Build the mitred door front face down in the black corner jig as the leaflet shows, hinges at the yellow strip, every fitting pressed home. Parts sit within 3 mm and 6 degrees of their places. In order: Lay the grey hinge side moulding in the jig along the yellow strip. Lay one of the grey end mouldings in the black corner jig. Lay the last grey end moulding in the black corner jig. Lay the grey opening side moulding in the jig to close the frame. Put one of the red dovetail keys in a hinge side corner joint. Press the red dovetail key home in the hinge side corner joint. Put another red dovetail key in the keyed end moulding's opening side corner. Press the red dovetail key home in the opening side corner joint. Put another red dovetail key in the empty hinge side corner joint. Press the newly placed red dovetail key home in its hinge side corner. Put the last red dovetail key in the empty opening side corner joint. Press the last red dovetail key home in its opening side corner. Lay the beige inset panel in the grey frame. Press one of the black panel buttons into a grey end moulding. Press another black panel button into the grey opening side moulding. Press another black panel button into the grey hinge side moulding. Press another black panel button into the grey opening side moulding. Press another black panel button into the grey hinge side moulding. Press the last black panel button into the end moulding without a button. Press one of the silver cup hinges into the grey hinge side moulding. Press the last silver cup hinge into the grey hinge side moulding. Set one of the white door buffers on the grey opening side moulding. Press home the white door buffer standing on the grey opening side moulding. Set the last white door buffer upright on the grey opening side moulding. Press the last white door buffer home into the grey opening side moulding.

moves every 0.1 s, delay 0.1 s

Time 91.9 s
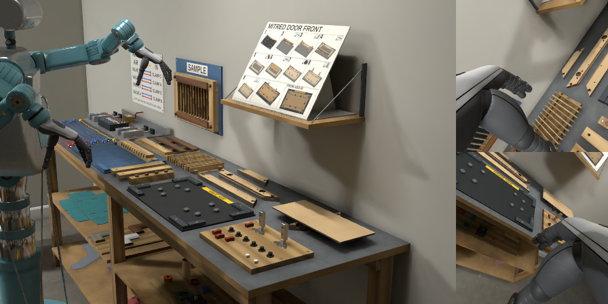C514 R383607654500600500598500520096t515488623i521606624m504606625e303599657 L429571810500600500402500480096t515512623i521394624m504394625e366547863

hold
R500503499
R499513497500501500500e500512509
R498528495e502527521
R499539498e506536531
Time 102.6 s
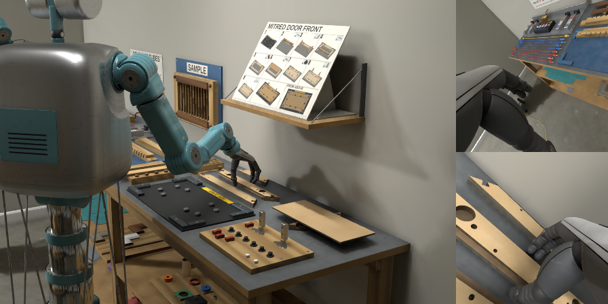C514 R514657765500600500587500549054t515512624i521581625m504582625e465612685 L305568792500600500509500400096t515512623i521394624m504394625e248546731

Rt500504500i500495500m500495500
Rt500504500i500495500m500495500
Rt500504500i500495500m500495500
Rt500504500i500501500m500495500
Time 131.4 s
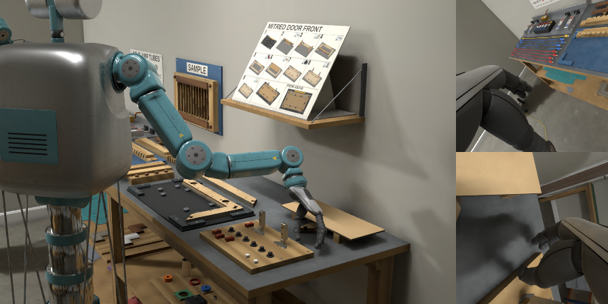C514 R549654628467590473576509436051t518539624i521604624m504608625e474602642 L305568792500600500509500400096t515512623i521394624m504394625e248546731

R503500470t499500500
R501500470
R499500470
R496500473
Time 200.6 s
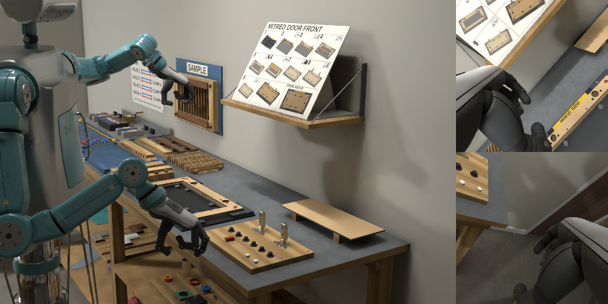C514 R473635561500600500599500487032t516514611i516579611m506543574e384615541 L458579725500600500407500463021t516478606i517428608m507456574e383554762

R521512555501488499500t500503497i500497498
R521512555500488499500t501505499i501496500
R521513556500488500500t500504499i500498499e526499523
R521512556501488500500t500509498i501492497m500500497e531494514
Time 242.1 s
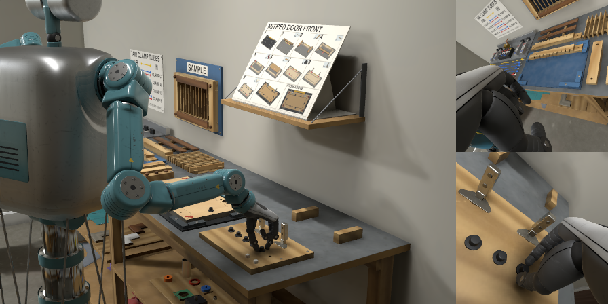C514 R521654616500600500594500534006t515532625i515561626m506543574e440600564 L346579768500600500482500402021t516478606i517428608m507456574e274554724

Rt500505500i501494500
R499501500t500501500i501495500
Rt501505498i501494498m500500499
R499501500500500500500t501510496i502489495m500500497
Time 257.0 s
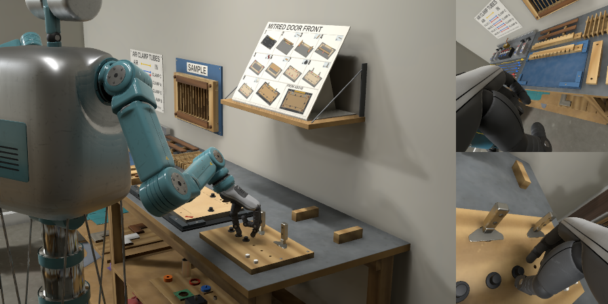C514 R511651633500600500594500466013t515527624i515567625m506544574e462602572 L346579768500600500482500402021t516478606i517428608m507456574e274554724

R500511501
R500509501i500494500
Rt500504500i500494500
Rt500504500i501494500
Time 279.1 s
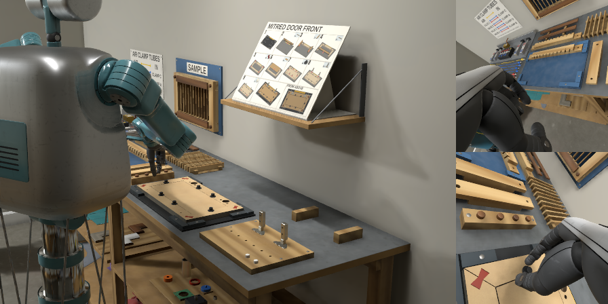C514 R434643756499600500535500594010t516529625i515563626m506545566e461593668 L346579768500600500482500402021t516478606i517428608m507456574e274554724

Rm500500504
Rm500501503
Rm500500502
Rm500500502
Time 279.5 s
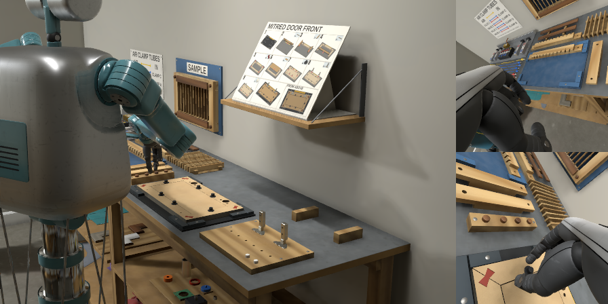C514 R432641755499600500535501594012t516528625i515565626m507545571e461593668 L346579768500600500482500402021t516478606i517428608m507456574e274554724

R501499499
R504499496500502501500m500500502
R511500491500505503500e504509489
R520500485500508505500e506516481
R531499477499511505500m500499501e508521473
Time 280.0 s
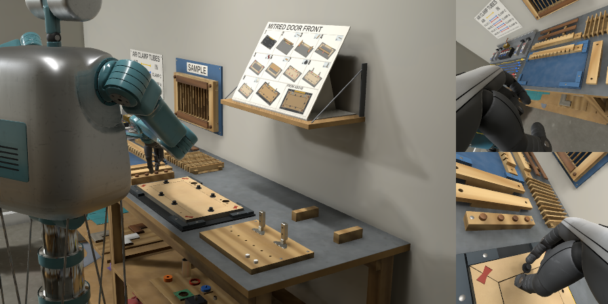C514 R434640753497600500538501593012t516528625i515565626m507544573e462594666 L346579768500600500482500402021t516478606i517428608m507456574e274554724

R545498469499515504500e509524465
R557497461500519503500e509525458
R567497453500522501500e509523453
R573496445499523499500e508520451
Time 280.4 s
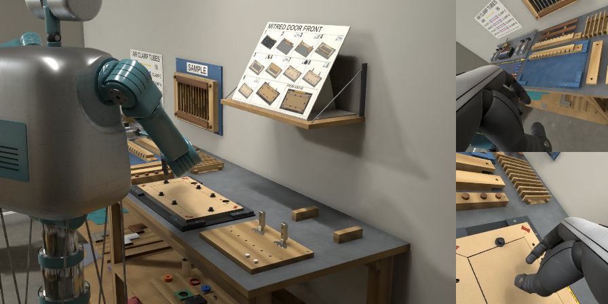C514 R451639741490600501556505583011t516528625i515565626m507543574e466604652 L346579768500600500482500402021t516478606i517428608m507456574e274554724

R573494439498522497500e507516452
R566492438497521495500e506511455
R555491443497519494500e505507462
R541491454497514494500e503504471
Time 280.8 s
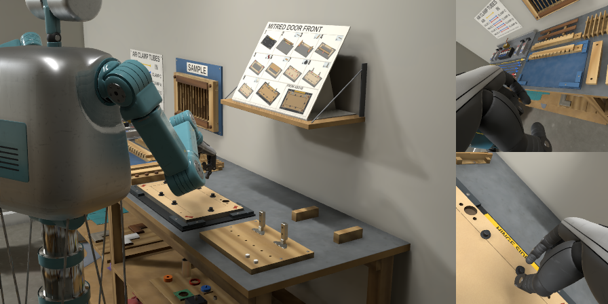C514 R481637717494600502579504561011t516528625i515565626m507543574e469611631 L346579768500600500482500402021t516478606i517428608m507456574e274554724

R526493469498509496500e502502481
R513497485498505498500
R504499496499502499500
hold
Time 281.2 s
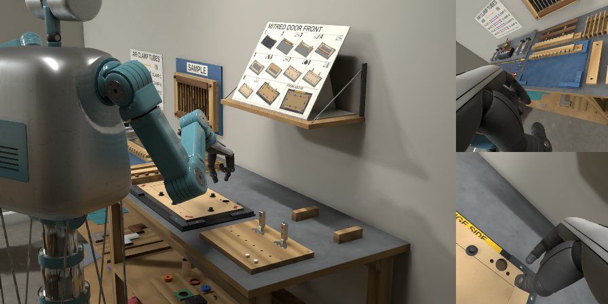C514 R494634703499600500587500549011t516528625i515565626m507543574e470612622 L346579768500600500482500402021t516478606i517428608m507456574e274554724

hold
R501501498t499501500i500499500
R507501487t500498500i500503500
R515500474
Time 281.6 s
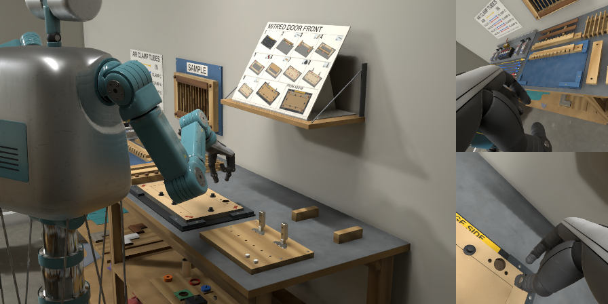C514 R494634702500600500588500548011t515528625i515565626m507543574e470612622 L346579768500600500482500402021t516478606i517428608m507456574e274554724

R522501460
R528501450
R531501445
R531501444
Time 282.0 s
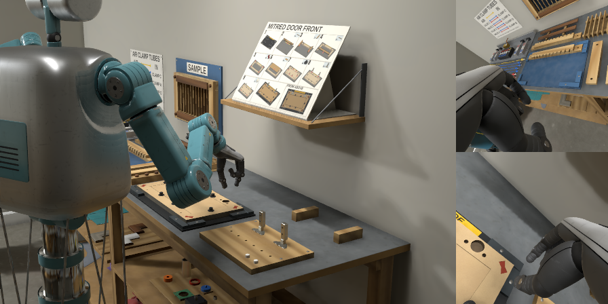C514 R503634687500600500588500548014t515526625i515568626m507543574e473610606 L346579768500600500482500402021t516478606i517428608m507456574e274554724

R531501444
R532501444
R532501444499499499500
R531501444
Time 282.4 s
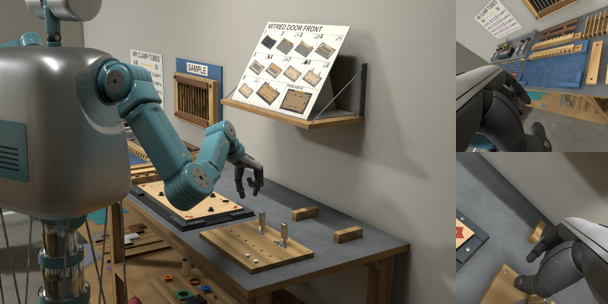C514 R516634664500600500587500549015t515526625i515568626m507543574e474601583 L346579768500600500482500402021t516478606i517428608m507456574e274554724

R531501445
R531501446
R529501450
R524502457
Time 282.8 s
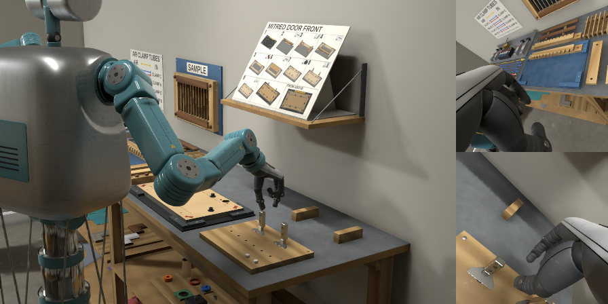C514 R529635641500600500587500550015t515526625i515568626m507543574e470592566 L346579768500600500482500402021t516478606i517428608m507456574e274554724

R517506470
R510510481
R505509491
hold
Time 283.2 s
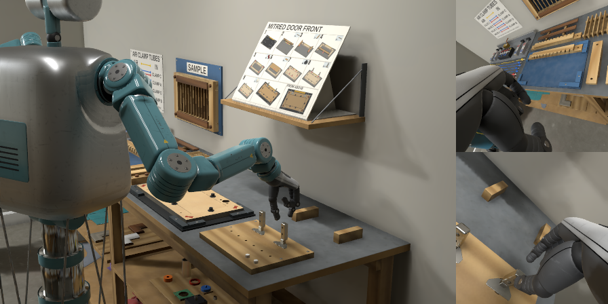C514 R537637627500600500587500549015t515526625i515568626m507543574e467588561 L346579768500600500482500402021t516478606i517428608m507456574e274554724

hold
hold
R500516501t499507500i500493500
R500529501501499501500
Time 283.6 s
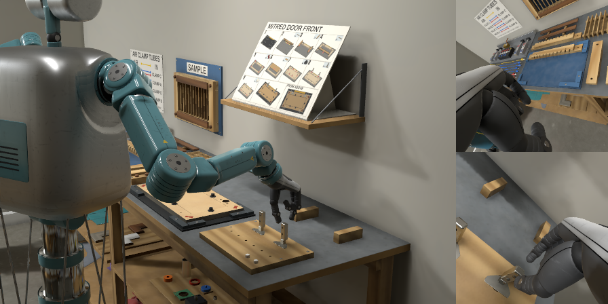C514 R537638626501600500587500549015t515526625i515568626m507543574e466589561 L346579768500600500482500402021t516478606i517428608m507456574e274554724

R500523500t500507500i501493500
R500508500500500500500t500506499i501492499
Rt500506500i501493500
Rt500503500i500494500
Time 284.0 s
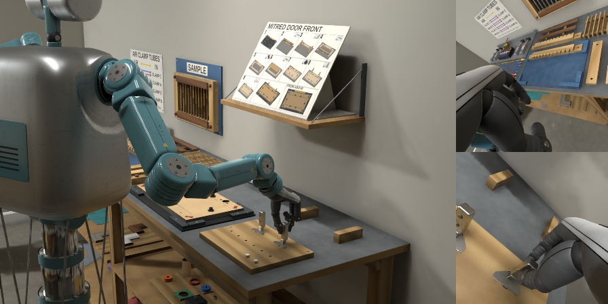C514 R537646626500600500587500550003t515534625i516559626m507543574e465591563 L346579768500600500482500402021t516478606i517428608m507456574e274554724

Rt501514495i502486494m500500499
Rt504529486i506472485m500500497
Rt506540477i508463476
Rt506539479i508464478m500500497
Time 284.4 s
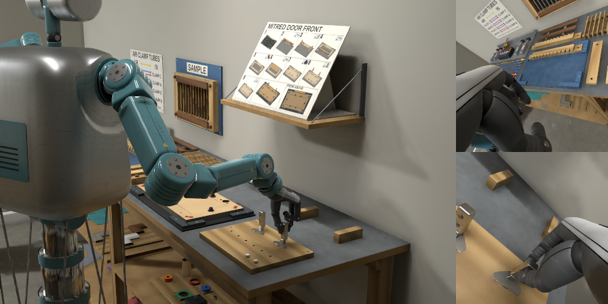C514 R537646626500600500587500550000t515535624i516557625m507543573e465591563 L346579768500600500482500402021t516478606i517428608m507456574e274554724

Rm500500497
Rm500500497
Rm500500497
R500493500e503494497
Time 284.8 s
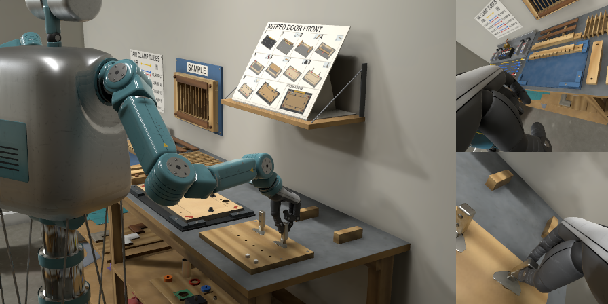C514 R537646627500600500587500550000t515536624i516557625m507544569e465591563 L346579768500600500482500402021t516478606i517428608m507456574e274554724

R500480500m500500497
R497469505
R493465514
R488466527m500500497
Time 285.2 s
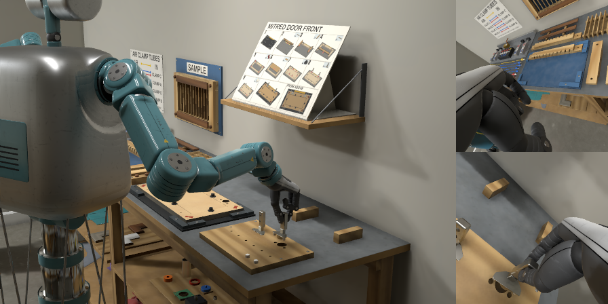C514 R536637628500600500587500550000t515536624i516557625m507544566e467588561 L346579768500600500482500402021t516478606i517428608m507456574e274554724

R483468541
R478475551
R475483556m500501498
R474492557
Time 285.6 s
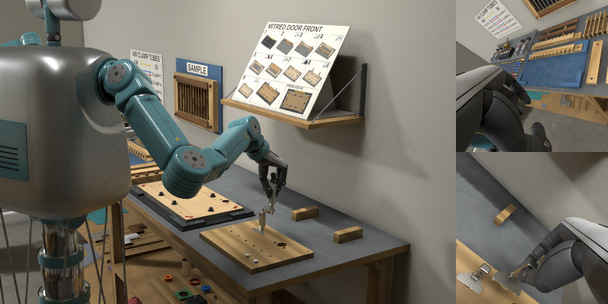C514 R528625646500600500587500550000t515536624i516557625m507544564e475588566 L346579768500600500482500402021t516478606i517428608m507456574e274554724

R474497558
R474499558
R474500558
R474501559
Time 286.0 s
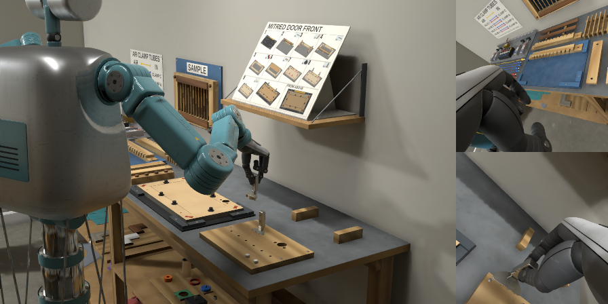C514 R518624670500600499587500549000t515536624i516557625m507545562e486592584 L346579768500600500482500402021t516478606i517428608m507456574e274554724

R474501560
R474507558
R475516555
R477523549
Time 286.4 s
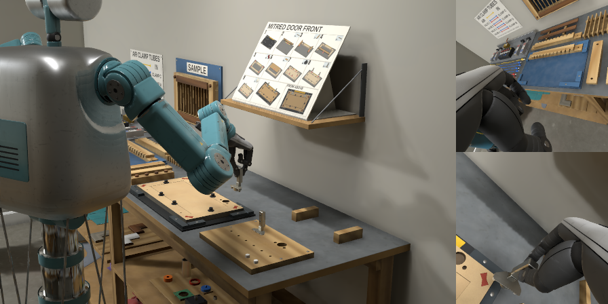C514 R507626694500600499587501549000t515536624i516557625m507545562e487601609 L346579768500600500482500402021t516478606i517428608m507456574e274554724

R481526542
R486527530
R492525518
R496518509
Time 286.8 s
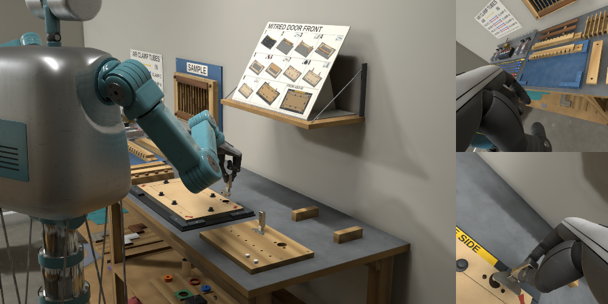C514 R499637710500600499587501550000t515536624i516557625m507545562e480605626 L346579768500600500482500402021t516478606i517428608m507456574e274554724

hold
hold
hold
hold
hold
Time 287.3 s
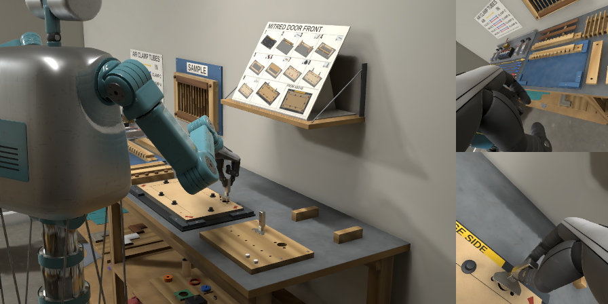C514 R499640711500600500587500550000t515536624i516557625m507545562e478607627 L346579768500600500482500402021t516478606i517428608m507456574e274554724

R500502499501502498500
R499504498502504497500
R499506499502504498500
R500508500
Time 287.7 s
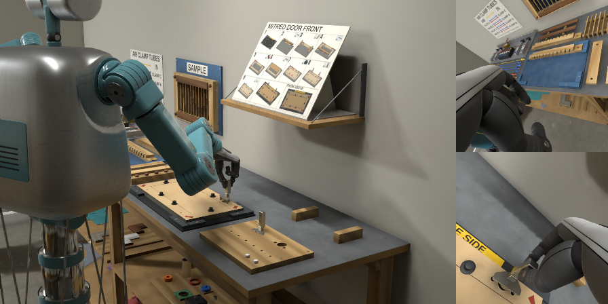C514 R499641711502600502588497547000t515536624i516557625m507545562e477607626 L346579768500600500482500402021t516478606i517428608m507456574e274554724

R500508500
R500508499
R498512498
R496518497
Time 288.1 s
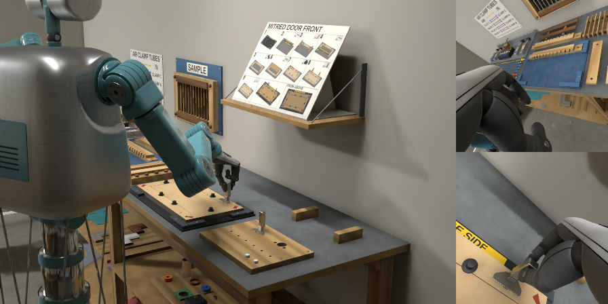C514 R499644711503600502589496546000t514536624i516557625m507545562e476608626 L346579768500600500482500402021t516478606i517428608m507456574e274554724

R496519496
hold
hold
hold
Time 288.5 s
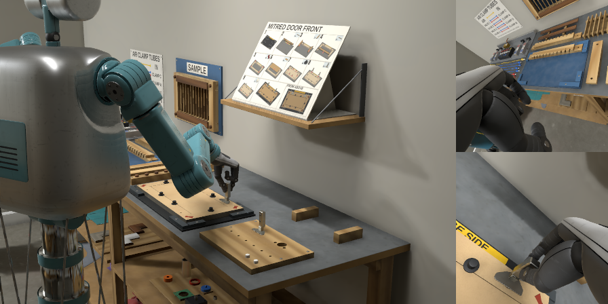C514 R498645711504600504589495545000t514538623i516558625m507545562e475609625 L345579767500600500482500402021t516478606i517428608m507456574e274554723

hold
R500509498t503520492i504479491
R501502500t500499500i500499500
R502501500i500501500e505497503
R501498500t500499500i500502500
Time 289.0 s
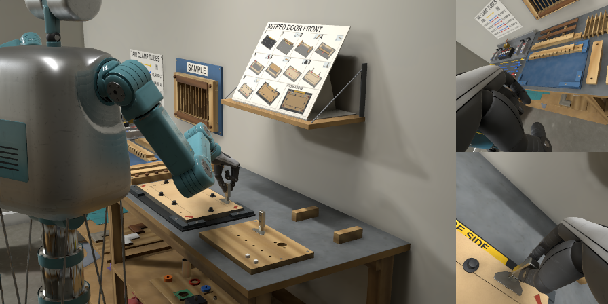C514 R499645711503600502589496546001t514535624i516559626m507545562e475609625 L346579768500600500482500402021t516478606i517428608m507456574e274554724

R501483499499500500500t500500499i500502500
R501468498t500499500i500502500
R504467490t500492500i499508500m500499504
R509474479t501491501i499507500
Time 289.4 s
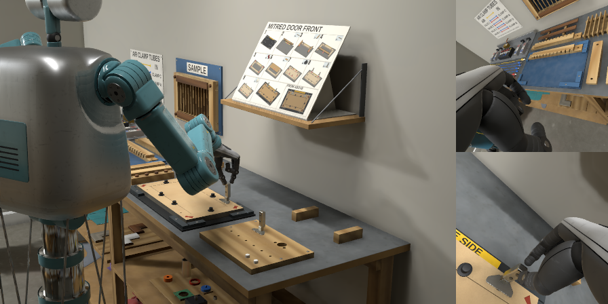C514 R499636710503600502589497546004t514534624i516561626m507545562e478607626 L346579768500600500482500402021t516478606i517428608m507456574e274554724

R515483463499499501500t501493501m499499508
R520490451499498501500m499500505
R522495446
R522498445499499501500m500500502e513480440
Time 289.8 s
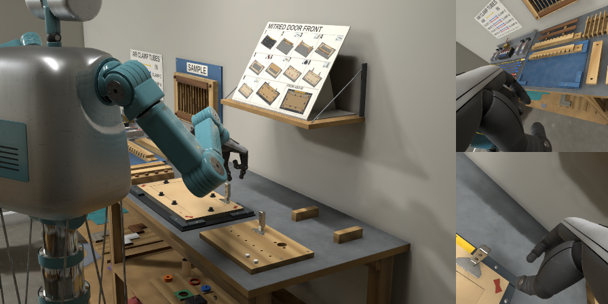C514 R506630694502600501588498547015t515526625i515568626m506543570e483604614 L346579768500600500482500402021t516478606i517428608m507456574e274554724

R522499445499499501500m500500502e510474439
R522500445m500500502e504471440
R522505446499498501500m500500502e498471443
R521508448m500500502
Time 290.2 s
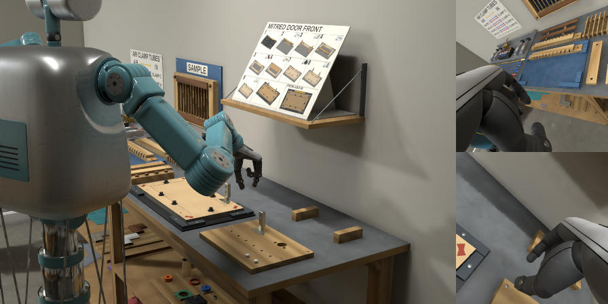C514 R515630670501600501587499549015t515526625i515568626m506543571e487594588 L346579768500600500482500402021t516478606i517428608m507456574e274554723

R518511455m500500502
R515513462499499500500m500501502
R511516474
R506517485
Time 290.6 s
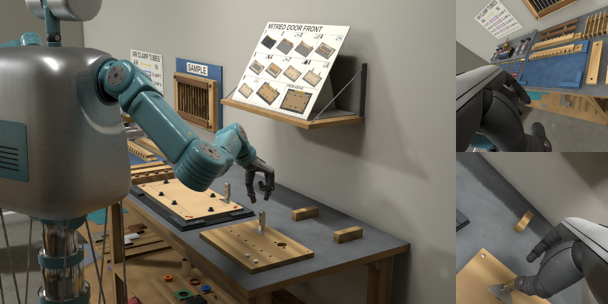C514 R522634653500600500586500551015t515526625i515568626m506543574e482585570 L346579768500600500482500402021t516478606i517428608m507456574e274554724

R503511493
hold
hold
hold
R499516501t500506500i500493500
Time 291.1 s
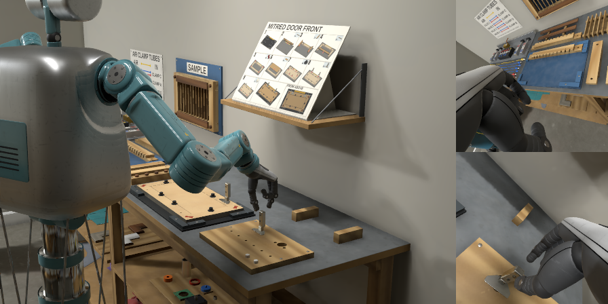C514 R523638650500600500586500551015t515526625i515568626m506544574e479585568 L346579768500600500482500402021t516478606i517428608m507456574e274554724

R499530501
R500524501500501500500t500506500i500493500
Rt500506500i501493500
Rt500505500i501493500
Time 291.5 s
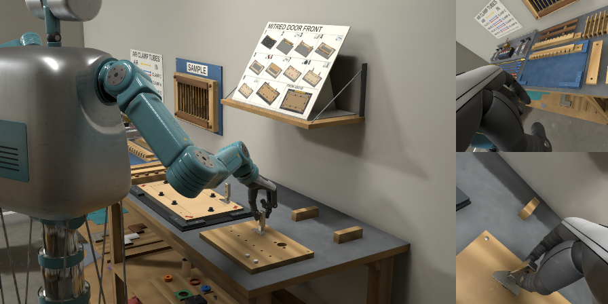C514 R523646650500600499586500550007t515531625i515562626m506544574e477589570 L346579768500600500482500402021t516478606i517428608m507456574e274554724

Rt500505500i501493500
Rt501508498i502491497
Rt502523491i504477489m500500497
Rt504536481i507465479
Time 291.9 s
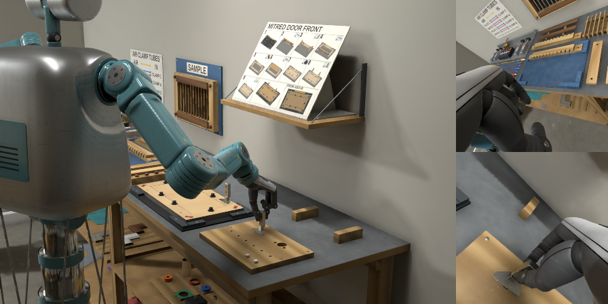C514 R523646651500600500587500550002t515534625i516558627m506544574e477589570 L346579768500600500482500402021t516478606i517428608m507456574e274554724

Rt505539478i507462476m500500497
R500500500t505539479i506461476m500500497
Rm500500497
Rm500500497
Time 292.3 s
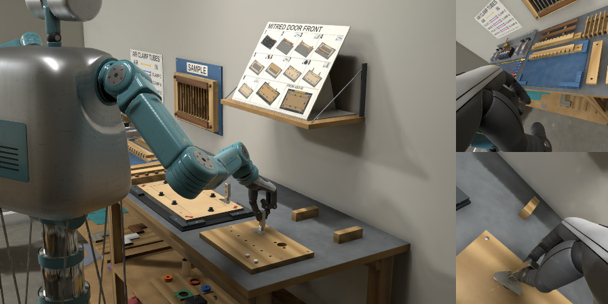C514 R523646651500600500587500550000t515536624i517557626m506544571e477589570 L346579768500600500482500402021t516478606i517428608m507456574e274554724

R500492499m500500497
R500479500e508488496
R498469505t507539479m500500497
R493466514
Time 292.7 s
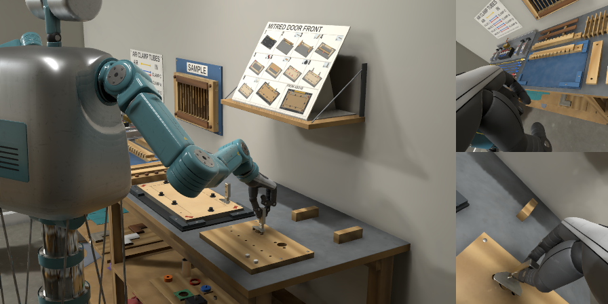C514 R523642650500600500587500550000t514536624i516557626m506544567e478587569 L346579768500600500482500402021t516478606i517428608m507456574e274554724

R487466527m500500497
R480468541
R476475551
R474484556m500501498
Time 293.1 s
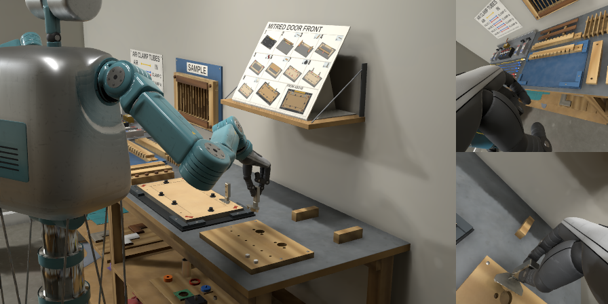C514 R518629661500600500587500550000t514536624i516557626m506544564e486586576 L346579768500600500482500402021t516478606i517428608m507456574e274554724

R473492558
R472496560
R471498561
R471499561
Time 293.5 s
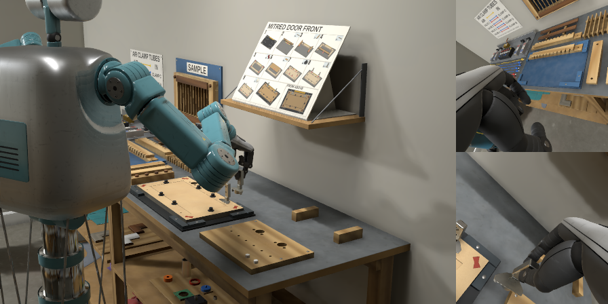C514 R507624685500600499587500550000t514536624i516557626m506545562e490597602 L346579768500600500482500402021t516478606i517428608m507456574e274554724

R472500560
R472500559
R471499559
R471499559
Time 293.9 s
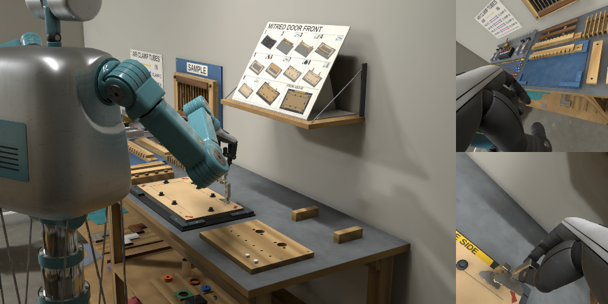C514 R495624710500600499587500550000t514536624i516557626m506545562e483602630 L346579768500600500482500402021t516478606i517428608m507456574e274554724

R472501559t509539479i508462477
R472502559
R473507557
R473516555e471481544
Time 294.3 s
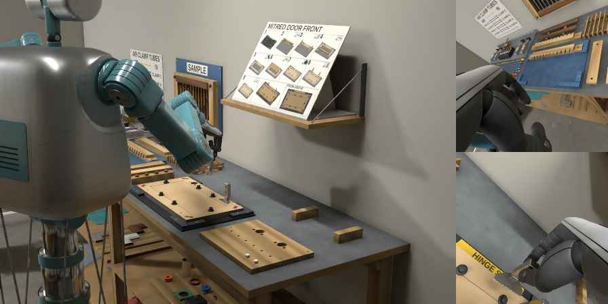C514 R483625735500600499587500550000t514536624i516557626m506545562e472599654 L346579768500600500482500402021t516478606i517428608m507456574e274554724

R476524550e472479538
R480528542e477477533
R485528530e483479526
R492526518e489484517
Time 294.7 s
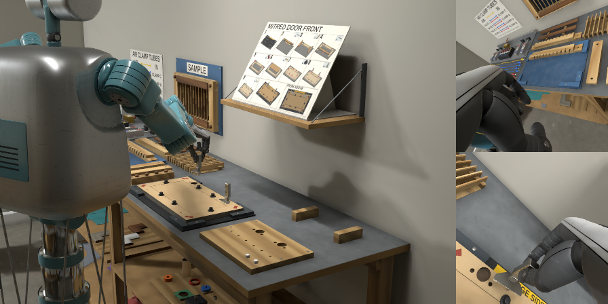C514 R472633756501600498587500550000t515536624i516557626m506545562e460589671 L346579768500600500482500402021t516478606i517428608m507456574e274554724

R497520509e493491509
Re498497503
hold
hold
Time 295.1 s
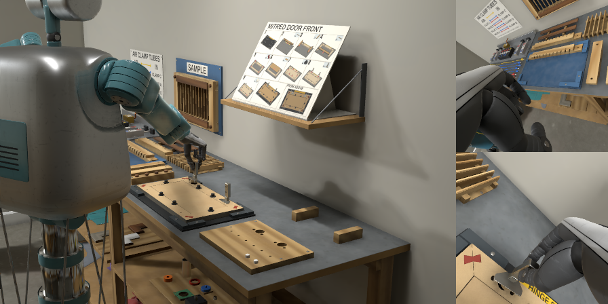C514 R470640761501600499587500550000t515536624i516557626m506545562e457584676 L346579768500600500482500402021t516478606i517428608m507456574e274554723

hold
R500501500
R500501500500501500500
R500502500502504499500
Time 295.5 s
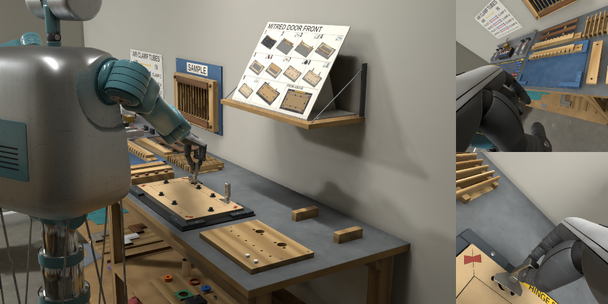C514 R470641761500600500587500550000t515536624i516557626m506545562e457584676 L346579768500600500482500402021t516478606i517428608m507456574e274554723

R500502500503507499500e501498502
R499505499
R500507500501502500500
R500508500e499497501
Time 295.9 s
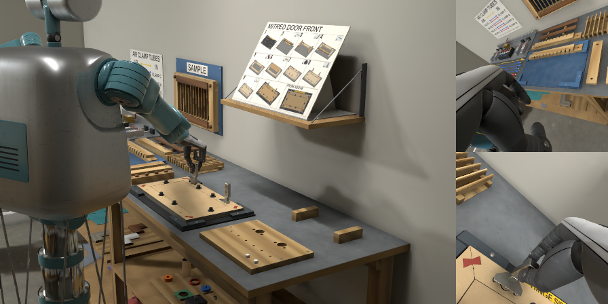C514 R470642761501600502590498544000t515536624i516557626m506545562e457584676 L346579768500600500482500402021t516478606i517428608m507456574e274554724

R500508499e500496502
R499512498t509539478e500499501
R497518496e497502501
R498519496e497503500
